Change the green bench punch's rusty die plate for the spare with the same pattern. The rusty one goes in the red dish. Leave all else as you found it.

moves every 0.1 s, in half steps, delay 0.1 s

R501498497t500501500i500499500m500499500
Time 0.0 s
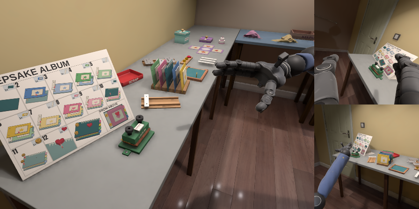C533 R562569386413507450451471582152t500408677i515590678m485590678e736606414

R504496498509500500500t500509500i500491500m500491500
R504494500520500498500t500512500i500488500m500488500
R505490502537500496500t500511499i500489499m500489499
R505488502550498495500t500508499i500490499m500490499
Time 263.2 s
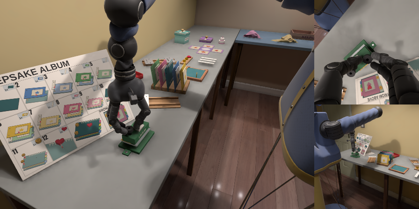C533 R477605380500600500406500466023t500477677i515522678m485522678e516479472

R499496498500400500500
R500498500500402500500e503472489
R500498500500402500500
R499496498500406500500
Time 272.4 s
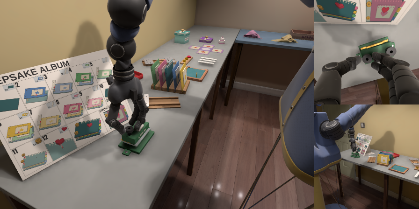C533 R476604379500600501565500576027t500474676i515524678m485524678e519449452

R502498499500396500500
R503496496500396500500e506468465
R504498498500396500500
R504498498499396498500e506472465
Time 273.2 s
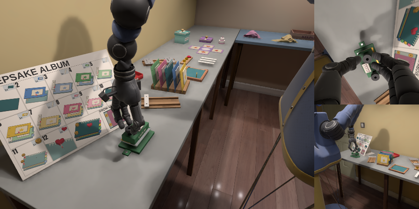C533 R477604379500600500429500570027t500474676i515524678m485524678e522435437

R502502499499422498500t500504500
R502500499500450500500t500504500i500496500m500496500
Rt500505499i500497499m500496499
Rt500512496i500491497m500491497
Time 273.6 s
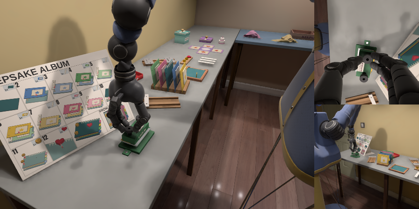C533 R477605380500600500405500530019t500479676i515520678m485520678e523431431

R501498497
R501498497500502500500i500491497m500491497
R501498497500522500500
R500498496500550500500t500510496i500491497m500491497e491526537
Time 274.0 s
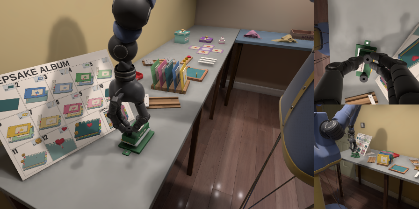C533 R477605380500600500405500532015t500481676i515519677m485518678e523431431

R500498496500576500500e485550568
R500498496501594502500
R499498498501602502500t500507498i500495499m500493498
R500498496502604499500t500508497
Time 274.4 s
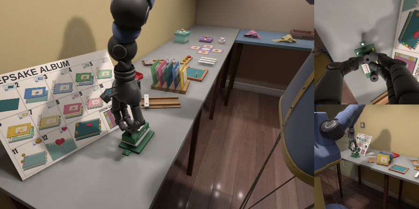C533 R477605379500600500431500572013t500481676i515517677m485517677e521439441

R500498496502604499500t500507498i500497499m500494498
R499500498501606502500t500505498i500499499m500495498e491538534
R499500498501608502500t500502499i500501500m500496499
R504500498502606499500i500503501
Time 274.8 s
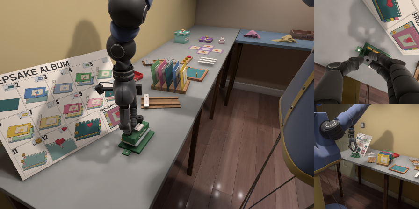C533 R476605379500600500498500600013t500482676i515514676m485520678e519446449

R504502498502606499500i500505502m500491497e490538528
R501502497500606500500i500504502m500494498
R501502497500606500500
R504504498500606500500e492542527
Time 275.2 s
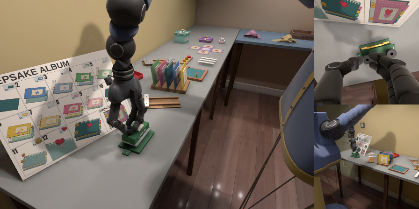C533 R475604380500600500567500574013t500481675i515514676m485519678e518453456

R503504496502604499500
R501502497502604499500i500501501m500497499
R502502499500606500500e496542525
R504502498501606502500i500502501m500494498
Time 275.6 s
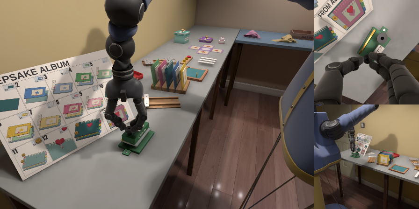C533 R475604380500600500600500498013t500482675i515514677m485519678e517460462

R502502495501604502500i500505502m500492498
R502504495500604500500i500504501m500494498e495540521
R503502496500604500500i500503501
R503502496500602500500i500504501e496532514
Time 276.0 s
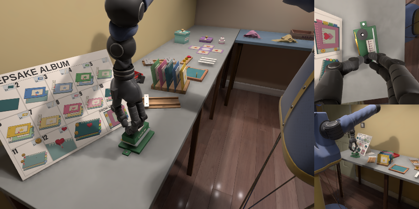C533 R476604381500600500572500430012t500482675i515514676m485519678e517467466

R500504496500598500500i500505502m500492498e498520508
R503502496500596500500i500503501m500496499
R504502495501594502500t500502500i500502501e498528513
R503504496501598502500
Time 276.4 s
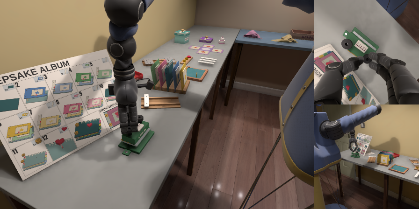C533 R476604380500600500519500402012t500482675i515515676m485517678e517472469

R501504497502600499500e496530509
R501504497500600500500i500501500m500497499
R503502496500600500500i500501501
R503502496501602502500e497534511
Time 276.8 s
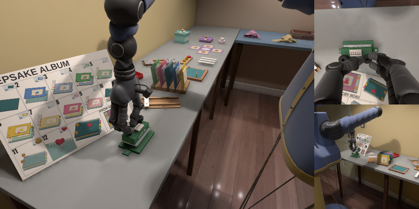C533 R477604380500600500443500418012t500482676i515514676m485518678e516477471

R500504496503600501500i500502501
R499504498503594501500t500501500i500502501m500497499e497506499
R500504500500584500500t500499500i500503501m500499500e502484495
R499502503t500498500i500506501m500500499
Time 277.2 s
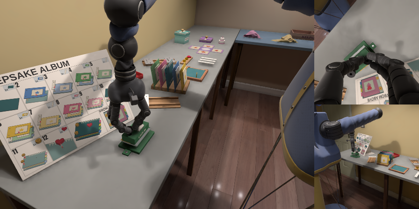C533 R477604379500600500406500466011t500482676i515510675m485520678e516482472

R497500504501494502500t500497500i500508502m500501500
R499498503502448499500t500496500i500508501m500502499
R501496502502418499500t500496500i500507501m500503500e500472488
R500496500500404500500i500506501m500502500
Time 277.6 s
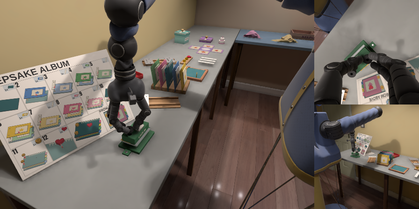C533 R477604380501600500407501463019t500478676i515515675m485523678e516478472

R499496498500400500500t500499500i500505501e503468489
R499498498500400500500t500499500i500504501
R499498498500400500500i500503501e503468485
R499498498500402500500t500498500i500503501
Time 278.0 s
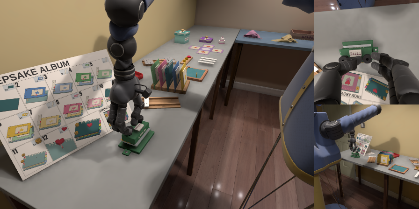C533 R476604380500600500455500411024t500476676i515521676m485524678e517472469

R499500498500402500500t500499501i500502501e502470483
R500500496500410500500t500503501i500498501m500496500
R501502497500424500500
R499500498500450500500t500505500i500496500m500496500
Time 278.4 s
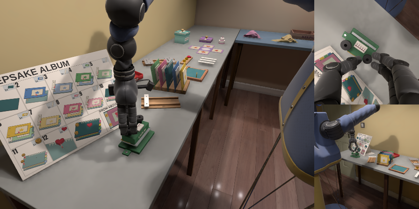C533 R476605380500600500520500402024t500476677i515522678m485522678e517465465

R500500500500476500500t500503499i500498500
Rt500511496i500492498m500492498
Rt500515494i500489496m500489496
Rt500513495
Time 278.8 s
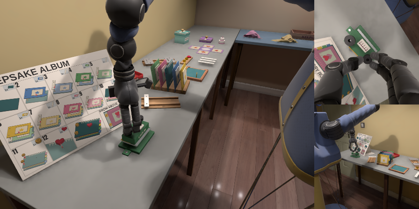C533 R476605381500600500536500407014t500481676i515518677m485518677e517464464

Ri500492497m500491497
Rt500510497i500493498
R502498495i500494498m500492498
Rt500509497m500493498
Rt500508497i500495499m500494498
Rt500507497i500497499m500496498
Rt500506498i500498499m500497499
R502498495500504500500t500504498i500499499m500498499
R503498496500524500500e499510507
R503500496500550500500t500505498i500498499m500497499
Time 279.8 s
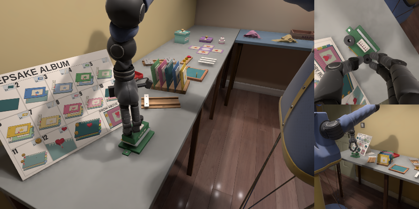C533 R476605380500600500535500406015t500480676i515518677m485518678e517464464

R503500496500574500500t500509497i500496499m500495498e498526517
R503498496500590500500t500512496i500495499m500492497
R504498495500598500500t500513495i500494498m500490496e497536520
R503500496500602500500t500511496i500497499m500491497
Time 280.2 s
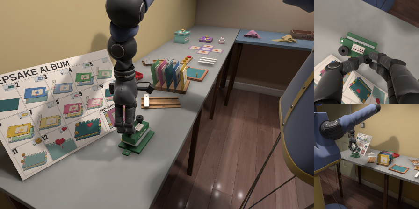C533 R477605380500600500481500402013t500481676i515515676m485518677e517468466

R502500495500602500500t500505499i500502501m500495499e497534515
R502502495501602502500t500502500i500505502m500498500
R502502495501602502500m500496499
R500504496500598500500t500502500i500504502m500497499e497538515
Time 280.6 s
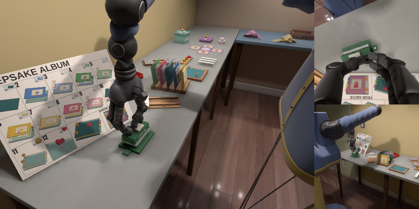C533 R477604380500600500421500438012t500482676i515514676m485519678e516474469

R501504497500586500500t500501500i500499500m500498500
R502502495500562500500t500499500i500497499m500501500
R502502495500514500500t500497500i500499499m500503500
R501500497500462500500t500496500i500502499m500503500e502488495
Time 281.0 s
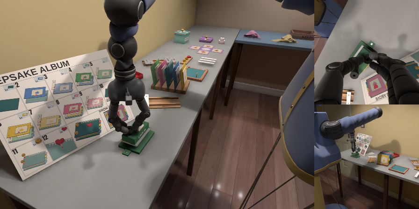C533 R477605380500600500401500486014t500481676i515516677m485520678e516479472

R501498497500426500500t500496500i500503499m500504500
R502496499500406500500t500496500i500503499
R500494500500400500500i500503500e503468489
R498496501500400500500t500498500i500504501
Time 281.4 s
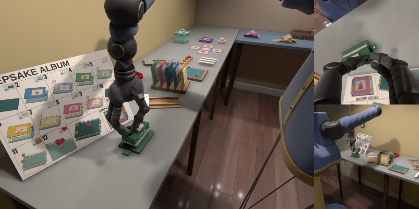C533 R477604380500600500423500436022t500476676i515519676m485523678e516476470

R499498498500400500500i500504502m500501500e503470489
R499500498500400500500t500499501i500504502
R499498498500400500500t500499501e503470485
R499496498500400500500
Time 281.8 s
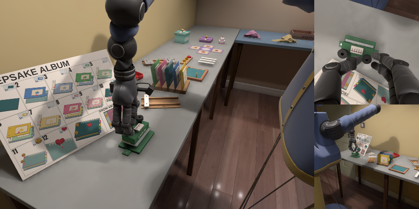C533 R476605380500600500485500401026t500475676i515523678m485524678e517469467

R499496498499398498500i500501500e502472483
R498498496499400498500
R498498496500398500500e502468478
R500498496500400500500
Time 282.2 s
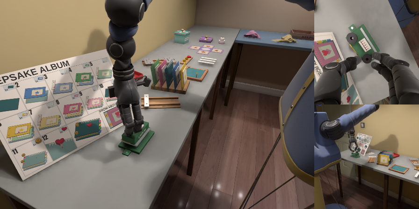C533 R476604380500600500555500416027t500474677i515524678m485524678e517462463

R500496496500400500500e504468477
R501498497500398500500
R501498497500396500500e504468475
R500498496499394498500
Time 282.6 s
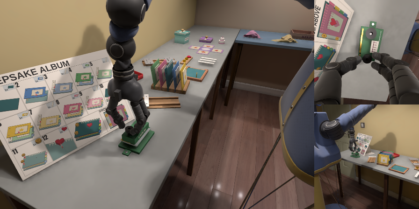C533 R476604380500600500597500475028t500474677i515524678m485524678e518455458

R500496496499394498500e504466470
R502498495498396501500
R503498496498394501500e505466468
R503498496500394500500
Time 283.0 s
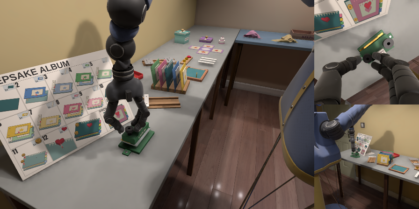C533 R476604379500600500591500541028t500474677i515524678m485524678e519448451

R501496497500394500500
R503498496500394500500e506472465
R504498498499394498500
R505498497499394498500e507470459
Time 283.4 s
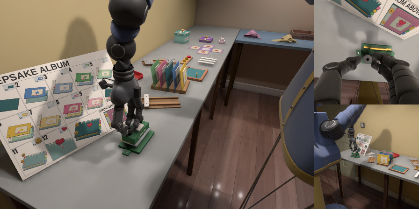C533 R476604379500600500529500596028t500474677i515524678m485524678e520441443

R504498498500394500500
R504500498500398500500t500505500i500495500m500496500e503484471
R504502498500412500500e493516517
R502502499499436498500t500505500i500495500m500496500e488538550
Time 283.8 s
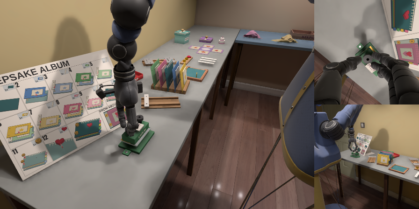C533 R477604379500600500464500593026t500475677i515523678m485524678e522435435

R500500500499466498500t500504498i500497499m500497499
R501500497500488500500t500510496i500492497m500493498
Rt500513495i500491497m500492497
Rt500514495i500491497m500492497
